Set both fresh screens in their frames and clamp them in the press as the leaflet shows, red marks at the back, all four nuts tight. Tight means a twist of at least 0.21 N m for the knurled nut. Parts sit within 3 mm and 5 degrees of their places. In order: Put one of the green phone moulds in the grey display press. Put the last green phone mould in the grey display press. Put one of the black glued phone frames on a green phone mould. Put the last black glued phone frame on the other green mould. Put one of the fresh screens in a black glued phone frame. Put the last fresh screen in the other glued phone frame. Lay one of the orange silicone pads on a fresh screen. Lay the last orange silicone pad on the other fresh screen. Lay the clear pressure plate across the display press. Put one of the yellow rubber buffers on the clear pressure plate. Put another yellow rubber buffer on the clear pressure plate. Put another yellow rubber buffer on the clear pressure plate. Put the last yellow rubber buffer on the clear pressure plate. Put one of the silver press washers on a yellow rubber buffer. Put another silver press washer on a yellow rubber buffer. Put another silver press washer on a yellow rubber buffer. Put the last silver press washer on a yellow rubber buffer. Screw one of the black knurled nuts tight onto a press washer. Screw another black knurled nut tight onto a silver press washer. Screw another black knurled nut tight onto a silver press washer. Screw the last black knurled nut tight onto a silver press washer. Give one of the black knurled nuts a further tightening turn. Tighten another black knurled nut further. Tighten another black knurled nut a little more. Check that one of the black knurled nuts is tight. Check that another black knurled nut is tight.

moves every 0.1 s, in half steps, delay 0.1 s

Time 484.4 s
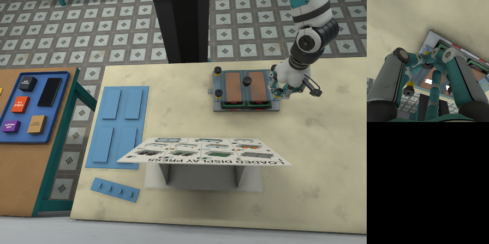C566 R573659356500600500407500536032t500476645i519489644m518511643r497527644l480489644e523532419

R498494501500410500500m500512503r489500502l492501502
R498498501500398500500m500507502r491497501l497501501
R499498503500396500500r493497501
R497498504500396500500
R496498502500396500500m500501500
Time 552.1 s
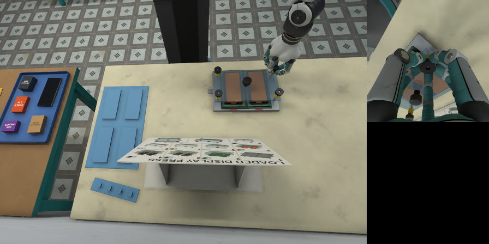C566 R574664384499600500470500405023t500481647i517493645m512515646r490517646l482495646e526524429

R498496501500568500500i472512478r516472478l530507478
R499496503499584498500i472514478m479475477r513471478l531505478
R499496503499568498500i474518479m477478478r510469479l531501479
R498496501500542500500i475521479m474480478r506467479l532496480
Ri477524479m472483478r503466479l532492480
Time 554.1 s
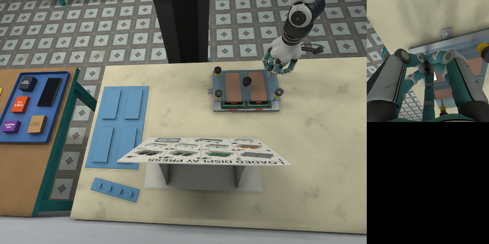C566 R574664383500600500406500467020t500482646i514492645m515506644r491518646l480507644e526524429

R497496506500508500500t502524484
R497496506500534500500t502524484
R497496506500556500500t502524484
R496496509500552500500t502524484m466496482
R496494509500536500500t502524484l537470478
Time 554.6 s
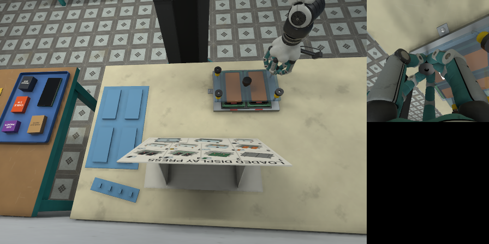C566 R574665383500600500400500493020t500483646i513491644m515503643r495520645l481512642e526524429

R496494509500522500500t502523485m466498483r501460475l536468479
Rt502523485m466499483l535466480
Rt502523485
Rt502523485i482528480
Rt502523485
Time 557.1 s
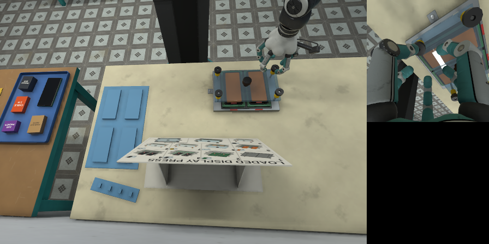C566 R563654380500600500400500491067t500458647i539487647m524533646r476533647l461487646e517516432

R402490473500476500500t500489500i512496500m507510500r493510500l488496500
R399494472500476500500t500489500i511496500m507510500r493510500l488496500
R397496473498476501500t500490500i510496500m506509500r494509500l490497500
R399500472498476501500i507498500
R400502474498474501500
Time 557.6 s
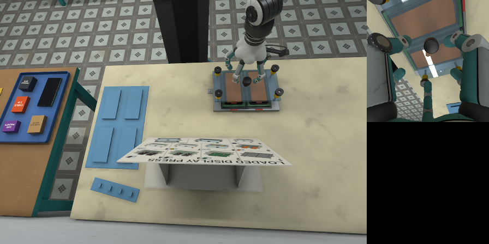C566 R536653372501600500405501469099t500442647i554482647m534547646r466546647l446482646e504511429

R400502474499474503500
R399502472501476502500
R399504472500476500500
R399504472498476501500
R400504474499476503500
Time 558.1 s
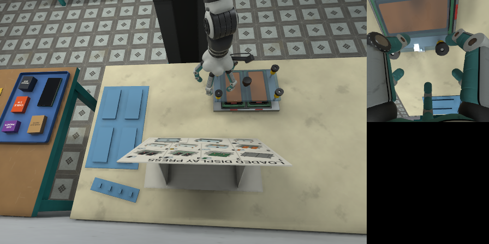C566 R509654364501600500415501447102t500441647i556482647m534548646r466547647l445482646e491511424

R400504474501476502500
R399506472500476500500
R399506472500476500500
R400506474498476501500
R400506474498476501500
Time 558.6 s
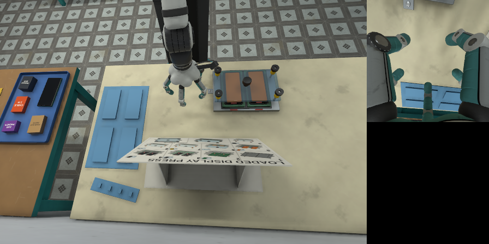C566 R479656355501600500431501427102t500441647i556482647m534548646r466548647l445482646e479514419

R400506474499476503500
R399506472499476503500
R399506472498476501500
R400508474498476501500
R400508474499476503500
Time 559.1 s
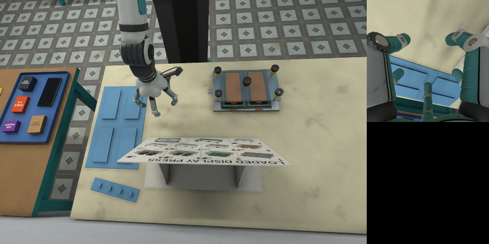C566 R455659348500600500448500415102t500441647i556482647m534548646r466548647l445482646e466519414

R400506474501476502500
R402506473500476500500
R402508473500476500500
R400508474503478501500
R399506472504478500500
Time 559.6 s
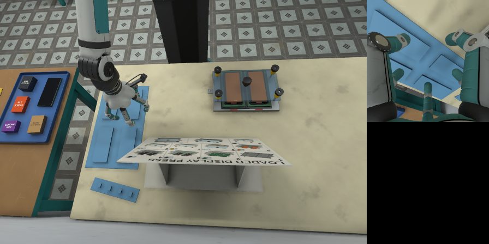C566 R427661340501600502469502405102t500441647i556482647m534548646r466548647l445482646e453529409

R401506471507480496500
R404508472509480495500
R406508473510482497500
R413506476510484497500
R429504481510486497500
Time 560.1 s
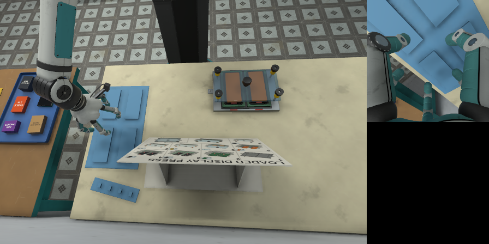C566 R401663332504599511487511402102t500441647i556482647m534548646r466548647l445482646e439548403

R447504485508490498500
R473502492
R493498499500498500500
hold
hold
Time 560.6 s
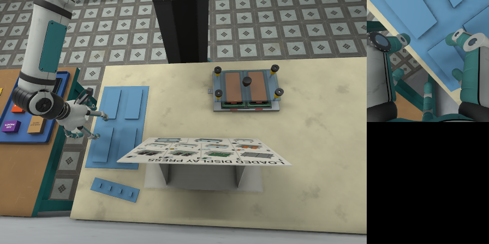C566 R394664330505599515492515401102t500441647i556482647m534548646r466548647l445482646e436557401

hold
hold
R504498503
hold
R503498501
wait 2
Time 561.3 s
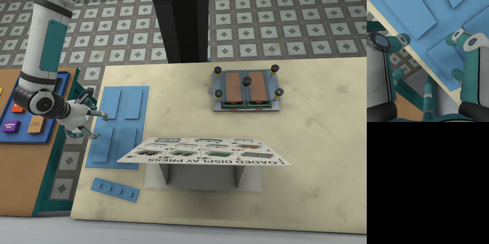C566 R394664330505599515492515401102t500441647i556482647m534548646r466548647l445482646e436557401

hold
B502500500
B509500500
B518500500
B528499500
B535499500
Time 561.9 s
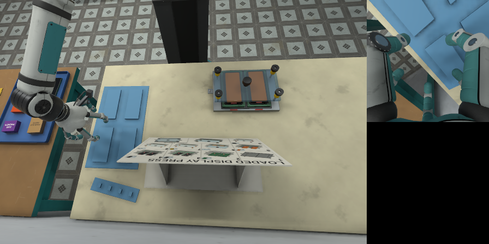C566 R394664325505599515492515401102t500441647i556482647m534548646r466548647l445482646e436557394

B541499500
B543499500
B544499500
B542499500
B539499500
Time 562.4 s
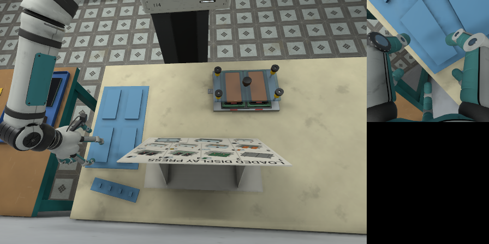C566 R393664302505599515492515401102t500441647i556482647m534548646r466548647l445482646e435557371

B533499500
B525499500
B516499500
hold
hold
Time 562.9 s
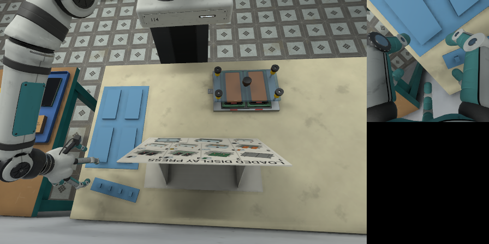C566 R392664288505599515492515401102t500441647i556482647m534548646r466548647l445482646e434556359

hold
hold
hold
hold
hold
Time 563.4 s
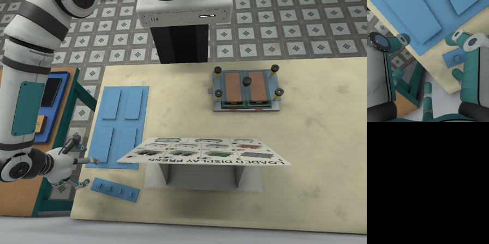C566 R392664288505599515492515401102t500441647i556482647m534548646r466548647l445482646e434557359

hold
Rt500498500i503499500m501501501r499502500l496499501
Rt500491502i513496500m506507502r494508502l485495501
Rt500481502i534489497m512516502r488516502l462487495
Rt500476500i541487492m515521500r485520500l456485488
Rt500480498i542486483m513518498r487518498l460487483
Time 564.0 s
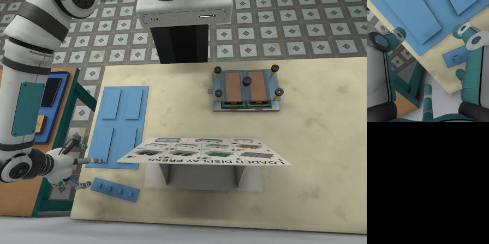C566 R392664288505599515492515401138t500423649i585472645m545562649r455562649l412471644e434557359

Rt500487498i525492486
Rt500492499i514495489l488496491
Rt500497500i506498495
hold
R501500502t500507500m498497500r502497500
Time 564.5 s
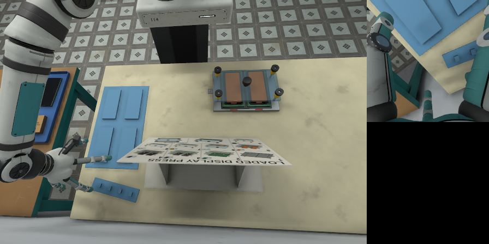C566 R392664288505599515492515401158t500409647i613463629m553572647r447573647l388463630e434557359

R501506502t500511500m496494500r504494500
R501512502t500511499m494492500r506492500
R502514499t500509500m494492500r506492500
R502516499t500507500m494491500r506492500
R500518500t500506500m494491500r506491500
